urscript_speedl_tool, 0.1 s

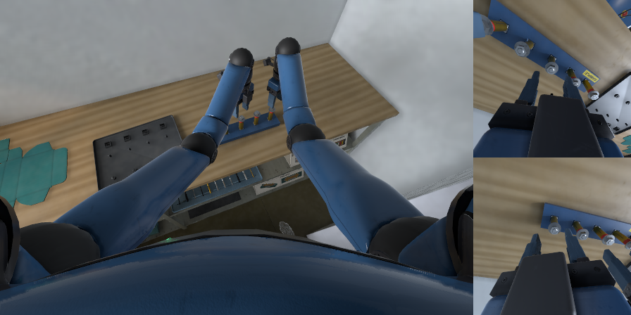R 168 610 603, 0 100 0, -71 0 -71, 50. L 16 612 550, 0 100 0, -70 0 -71, 50. Base. Camera 756, 0 88 47, 100 0 0

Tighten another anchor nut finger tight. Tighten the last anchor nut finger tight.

speedl(in_tool([0.041, -0.044, -0.126, 0.00, 0.00, 0.00]), a=5) # right
rq_move(120) # right
speedl(in_tool([-0.064, 0.019, -0.124, 0.00, 0.00, 0.00]), a=5) # left
rq_move(120) # left
set_base([0.000, 0.000, 0.00])
